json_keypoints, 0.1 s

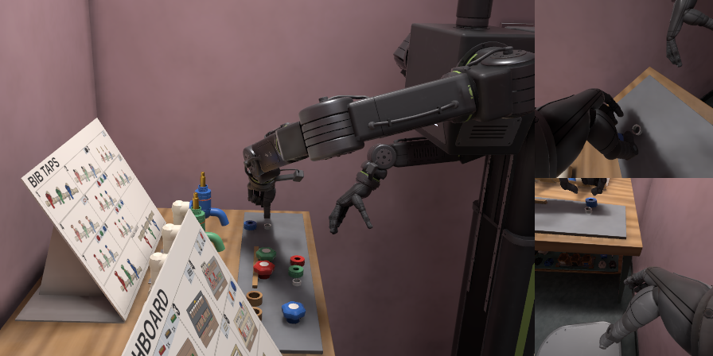R 207 -198 -25, -3 54 -84, 84 -44 -31, 81, tips 13 -10 103, 18 89 104, 3 90 105, -11 90 102, -24 88 86. L 434 -133 43, -1 0 -100, 8 100 0, 17, tips 14 -19 90, 14 -60 92, 5 -37 63, -8 -34 55, -17 -33 50. Camera 573 1100 570, -11 -94 -33, -99 10 3
{"right": {"points": [210.4, -263.3, 76.2, 164.9, -176.1, -9.0, 249.3, -220.9, -40.5], "thumb": [12.6, -10.4, 103.3], "index": [17.7, 89.0, 104.3], "middle": [3.3, 89.6, 105.3], "ring": [-10.5, 89.9, 102.2], "little": [-23.7, 87.8, 85.8]}, "left": {"points": [434.4, -133.3, 163.0, 435.0, -114.8, 43.1, 432.1, -151.3, 43.0], "thumb": [13.8, -18.9, 90.3], "index": [14.2, -59.6, 91.6], "middle": [5.2, -36.6, 62.7], "ring": [-8.0, -34.1, 55.2], "little": [-17.4, -33.2, 50.4]}}

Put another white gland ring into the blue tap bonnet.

{"right": {"points": [210.5, -263.0, 76.3, 164.9, -175.9, -9.0, 249.4, -220.6, -40.4]}, "left": {"points": [432.0, -135.0, 161.3, 433.7, -116.7, 41.4, 430.4, -153.2, 41.3], "thumb": [13.9, -18.8, 90.3], "index": [14.2, -59.7, 91.5], "middle": [5.2, -36.7, 63.0], "ring": [-8.0, -34.0, 54.9], "little": [-17.2, -33.2, 50.5]}}
